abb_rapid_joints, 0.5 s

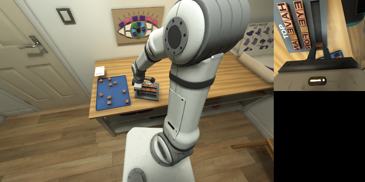R joints -24 14 129 -1 38 123, 413 152 51, 0 -1 -100, -99 14 0, 23. Torso joints 397. Camera -2 153 620, 59 2 -80, 3 -100 0
MoveAbsJ [-23.7,13.8,129.1,-1.1,37.6,122.8], vmax, fine, tool0;
g_MoveTo 22.9;
Set_torso [397.3];

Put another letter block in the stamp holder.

MoveAbsJ [-23.8,15.5,129.7,-1.2,35.3,123.0], vmax, fine, tool0;
g_MoveTo 38.3;
